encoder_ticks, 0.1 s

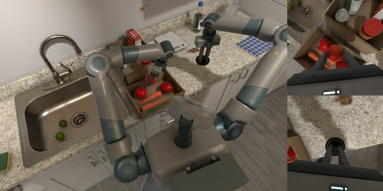R joints -25 132 30 105 126 -79 46, 525 -397 276, 0 0 -100, -26 -97 0, 22. L joints 126 1 -102 98 -67 92 -38, 516 -44 261, 20 28 -94, 80 -61 -1, 64. Torso joints 565. Base. Camera -182 187 1113, 57 -14 -81, -35 -93 -8
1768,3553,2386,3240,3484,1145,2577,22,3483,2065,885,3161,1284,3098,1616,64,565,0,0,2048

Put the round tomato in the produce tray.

1768,3553,2386,3242,3483,1146,2578,1,3433,2051,848,3207,1231,3041,1670,62,566,0,0,2048
